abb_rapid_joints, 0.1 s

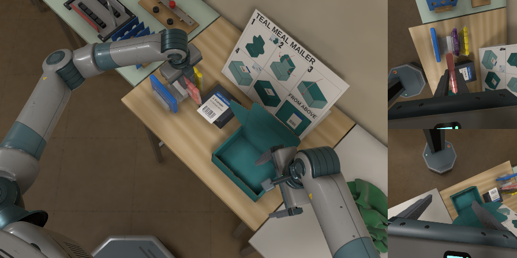R joints 118 37 -111 101 -58 77 -91, 574 -157 372, -11 18 -98, 53 84 10, 128. L joints 70 39 -60 91 68 -101 -51, 697 277 224, 14 0 -99, 99 -8 14, 19. Torso joints 845. Base. Camera 291 -187 1333, 25 27 -93, 71 -70 -1
T_ROB_R: MoveAbsJ [117.8,37.3,-110.9,101.2,-58.5,77.3,-91.4], vmax, fine, tool0;
T_ROB_R: g_MoveTo 128.0;
T_ROB_L: MoveAbsJ [69.8,38.9,-59.8,90.9,68.0,-101.0,-50.8], vmax, fine, tool0;
T_ROB_L: g_MoveTo 18.7;
Set_torso [844.8];
Set_base [0.0,0.0,0.0];

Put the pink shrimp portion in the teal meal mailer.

T_ROB_R: MoveAbsJ [116.3,40.1,-112.6,98.0,-57.1,75.4,-87.8], vmax, fine, tool0;
T_ROB_L: MoveAbsJ [67.9,35.0,-61.0,98.2,62.6,-99.1,-40.4], vmax, fine, tool0;
T_ROB_L: g_MoveTo 0.0;
Set_torso [846.1];
Set_base [0.0,0.1,0.0];
